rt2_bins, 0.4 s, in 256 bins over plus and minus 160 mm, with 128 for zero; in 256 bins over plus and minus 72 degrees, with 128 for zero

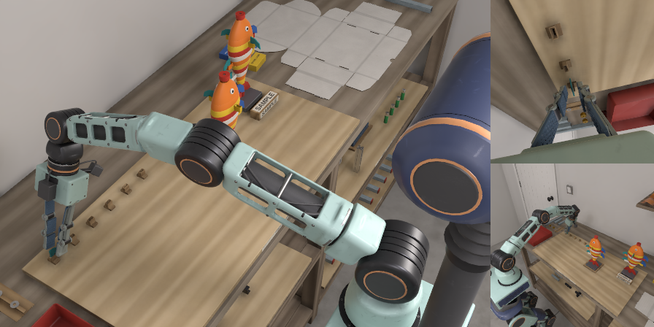R 708 169 58, 0 39 -92, -100 -1 0, 25. Base. Camera -89 658 1121, 38 -61 -70, -85 -53 0

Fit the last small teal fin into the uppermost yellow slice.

0 128 128 128 128 128 128 255 128 128 128
